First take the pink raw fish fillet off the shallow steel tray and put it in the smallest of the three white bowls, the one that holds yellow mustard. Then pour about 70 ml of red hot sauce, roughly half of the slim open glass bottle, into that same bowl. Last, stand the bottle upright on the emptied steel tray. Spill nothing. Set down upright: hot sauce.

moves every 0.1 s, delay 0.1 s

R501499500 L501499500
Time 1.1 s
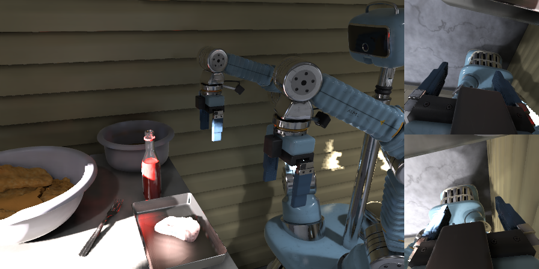C522 R509595490500600500465500594094e574568523 L544588394500600500465500594094e612571403

R501496501 L501496500
R501490501e500492499 L501490500e499492500
R501482500e500483500 L501482501e500483500
R501476500e499478499 L501476501e499478500
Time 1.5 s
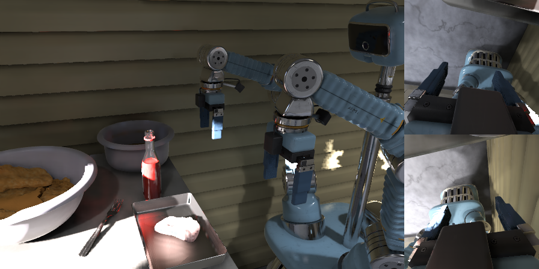C522 R509591490500600500465500594094e574565523 L544585394500600500465500594094e612567403

R500472501e498479496 L500472500e497478504
R500473500e498479497 L500473500e497478504
R501476500e499478499 L501476501e499478501
R501477500e500478499 L501477501e500478499
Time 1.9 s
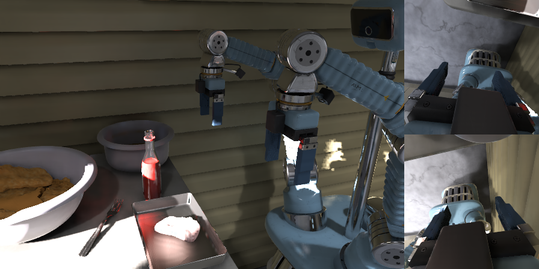C522 R509580490500600500465500594094e574555522 L544574394500600500465500594094e611558404

R501477500e500478499 L501476500e500478499
R501479500e501478501 L501478500e500479497
R501484501e502479504 L501484500e503480496
Re501488502 Le503488498
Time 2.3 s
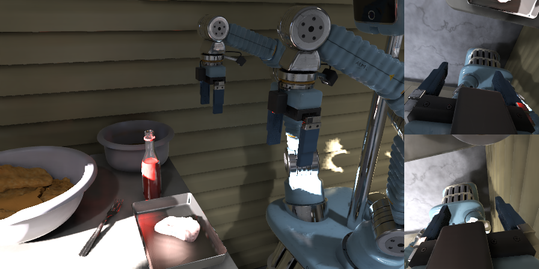C522 R509572490500600500465500594094e574546523 L544566394500600500465500594094e612549403

hold
hold
R501497500
hold
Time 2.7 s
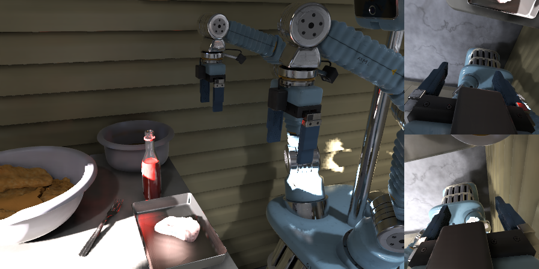C522 R509572490500600500465500594094e574545523 L544565394500600500465500594094e612548403

R501500501 L500498501
R499509503 L493503501500502500500
R496521505500500499500 L485510501500505500497
R493532508 L476517501500508501500
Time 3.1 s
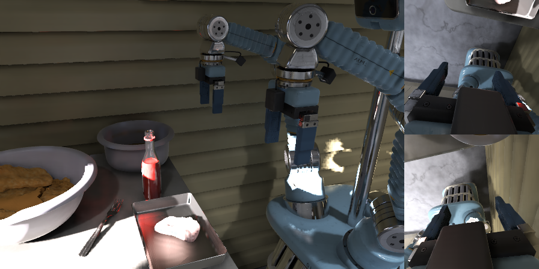C522 R509575490500600500465500594094e575545524 L542567394500600500467500594094e611548403

R492539510501500499500 L470521501499510501500
R492544511501500498500 L466524501499512501500
R492548511 L463525501500513501496
R495549512500500498500 L462526501500512501500
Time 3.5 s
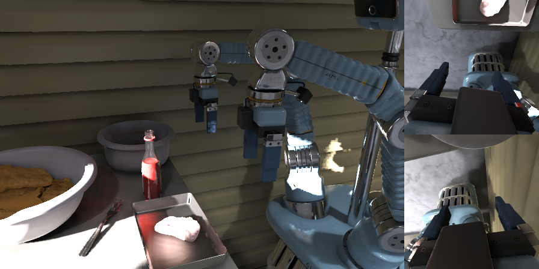C522 R505593494503600501465500594094e574545528 L529576394500600499482500598087e603550404

R498548512500500498500 L462526501499512502500
R501548512501500498500 L462527501499513502500
R504548512501500498500 L462526500500513502496
R507548511501500497500e496500494 L462526500500512501500
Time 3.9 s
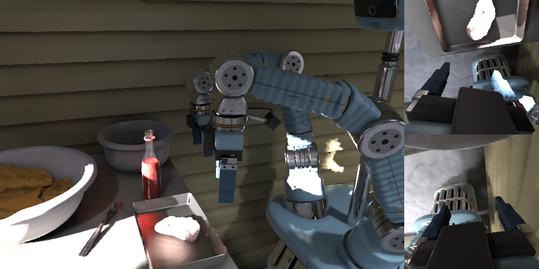C522 R504618500507600503465500594094e572546530 L510590394498600499503501600083e586558404

R510548511501500497500e495500491 L464525501499512501500
R513548511501500497500 L468522501499510501500
R515547512501500497500 L473518501500509502500
R518545511501500497500 L481513500500507501500
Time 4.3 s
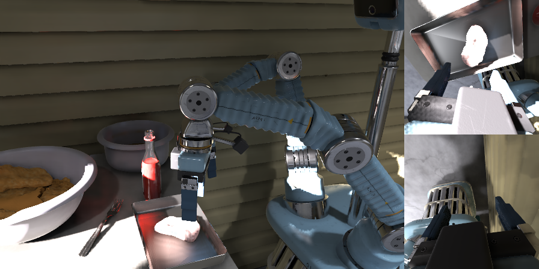C522 R509639505512599504465500594094e570546527 L496600394497600499519501598083e573567406

R520544510502500496500 L487509500500504501497
R519540510502500496500 L494504500500502501497
R518536509501500497500
R515528507500500498500 L501498500
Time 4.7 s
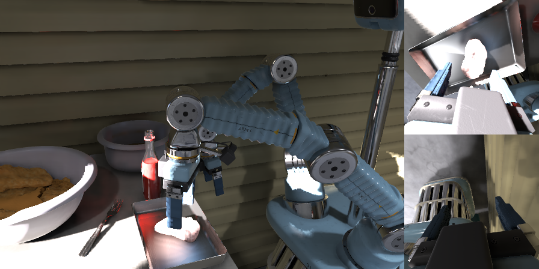C522 R515656509518598507465500594094e566547523 L492603394497600500523501597080e569571406

R511521505500500498500
R506512503
R503503501
hold
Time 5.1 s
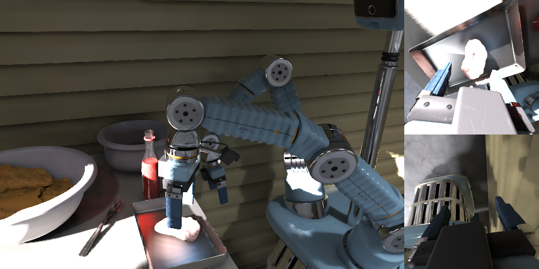C522 R519664511520598507465501594094e562549520 L492603394496600500523501597080e569571406

hold
R500498500
hold
L501498500
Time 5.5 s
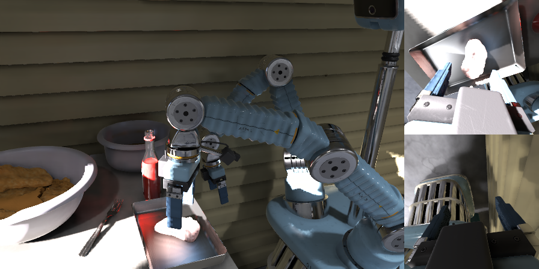C522 R519664511520598507465501594094e562549520 L492603394496600500523501597080e569571406

R501497500 L502497500
hold
hold
hold
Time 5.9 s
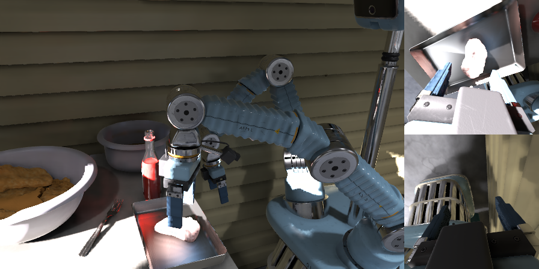C522 R519663511520598507465501594094e563549520 L492602394496600500523501597080e569571406

L499508501500500499500
L497517503
L496523503500500498500
L497523503
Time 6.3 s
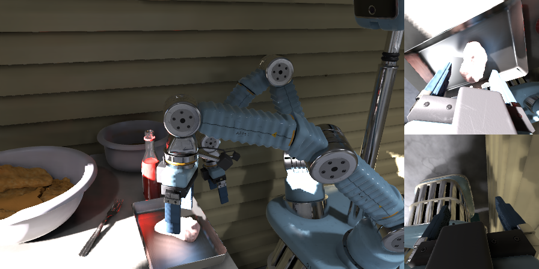C522 R519663511520598507465501594094e563549520 L491608395498600500523501597080e569571406

L498519502500500499500
L499511502501500499500
L500505501
L501501500500500500500
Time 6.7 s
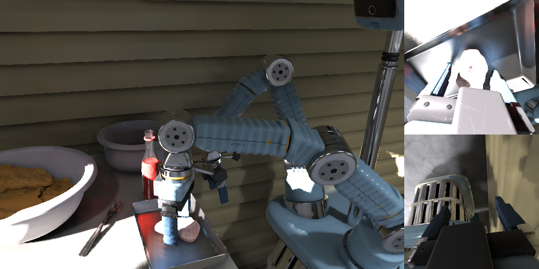C522 R519663511520598507465501594094e563549520 L490615396500600500523500597080e568572405

hold
L501498500500500500460
L501498500500500500460
L501499500500500500460
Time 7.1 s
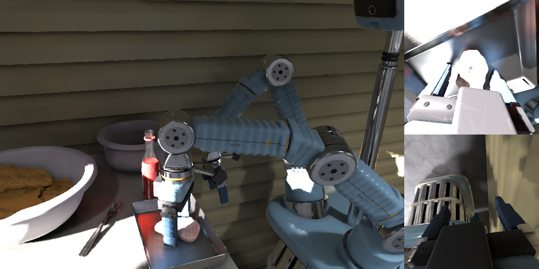C522 R519663511520598507465501594094e563549520 L490615396500600500523500597065e568572405

L501499500500500500466
hold
hold
L501499500
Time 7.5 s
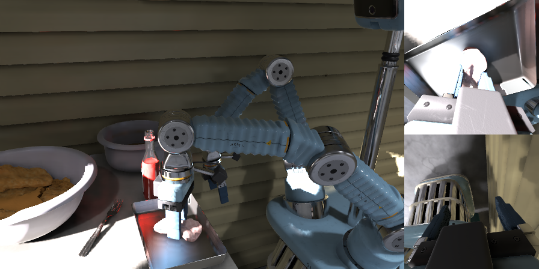C522 R519663511520598507465501594094e563549520 L490615396500600500523500597033e568572405

L502494500
L504488501500500501500
L506480501500500502500
L508473502499500502500
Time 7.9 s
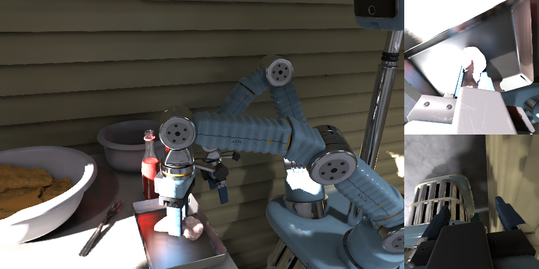C522 R519663511520598507465501594094e563549520 L491612396499600500523500597033e569572406

L508470502499500502500
L508473502500500502500
L506484500
L503493500
